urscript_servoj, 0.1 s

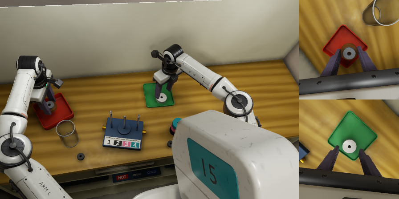R joints 98 4 -108 39 -71 85 5, 618 -94 69, -1 0 -100, 47 -88 0, 62. L joints 106 39 -116 50 -70 86 81, 593 401 97, -1 -1 -100, -96 29 0, 51. Torso joints 338. Camera 43 187 990, 50 -19 -85, -19 -98 11
servoj([1.7055, 0.0653, -1.8913, 0.6843, -1.2414, 1.4880, 0.0891]) # right
rq_move(131) # right
servoj([1.8455, 0.6838, -2.0297, 0.8769, -1.2211, 1.5009, 1.4084]) # left
rq_move(154) # left
set_torso([0.338])

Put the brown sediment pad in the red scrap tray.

servoj([1.6791, 0.0701, -1.9043, 0.7010, -1.2545, 1.4473, 0.1698]) # right
servoj([1.8021, 0.6879, -2.0313, 0.8761, -1.2319, 1.4540, 1.4045]) # left
rq_move(159) # left
